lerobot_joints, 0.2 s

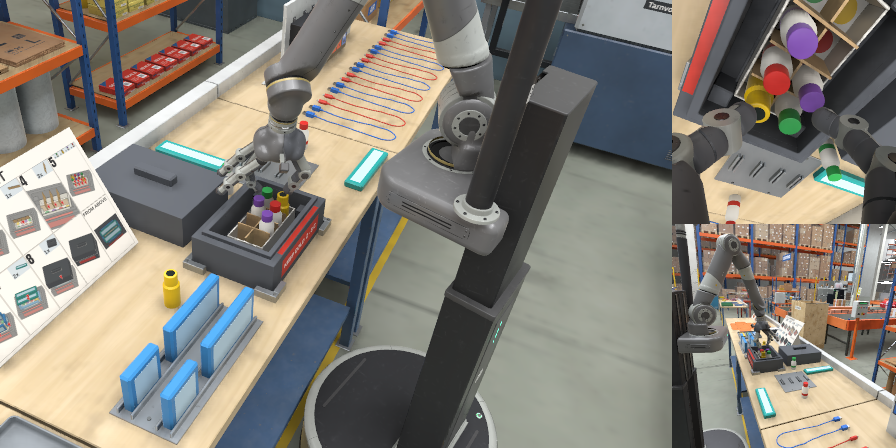R joints -28 18 10 135 -35 31 11, 395 203 161, 14 -8 -99, 74 67 4, 47, tips 0 -36 175, 30 118 163, 0 34 178, -30 117 163. Torso joints 904. Base. Camera -308 1117 965, 39 -69 -61, -81 -57 12
{"j1.pos": -27.8, "j2.pos": 18.5, "j3.pos": 10.0, "j4.pos": 134.5, "j5.pos": -34.8, "j6.pos": 30.6, "j7.pos": 11.3, "grip.pos": 31, "thumb_x.pos": 0.0, "thumb_y.pos": -35.8, "thumb_z.pos": 175.4, "index_x.pos": 30.3, "index_y.pos": 117.7, "index_z.pos": 162.6, "middle_x.pos": 0.0, "middle_y.pos": 34.5, "middle_z.pos": 177.7, "ring_x.pos": -30.3, "ring_y.pos": 117.2, "ring_z.pos": 162.8, "t1.pos": 904.3, "forward.pos": 0.0, "left.pos": 0.0, "turn_left.pos": 0.0}

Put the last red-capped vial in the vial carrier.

{"j1.pos": -17.0, "j2.pos": 17.8, "j3.pos": 10.6, "j4.pos": 134.9, "j5.pos": -30.6, "j6.pos": 29.2, "j7.pos": -0.9, "grip.pos": 31, "thumb_x.pos": 0.0, "thumb_y.pos": -36.2, "thumb_z.pos": 175.3, "index_x.pos": 30.3, "index_y.pos": 124.7, "index_z.pos": 157.6, "middle_x.pos": 0.0, "middle_y.pos": 34.8, "middle_z.pos": 177.6, "ring_x.pos": -30.3, "ring_y.pos": 123.1, "ring_z.pos": 157.7, "t1.pos": 904.3, "forward.pos": 0.0, "left.pos": 0.0, "turn_left.pos": 0.0}
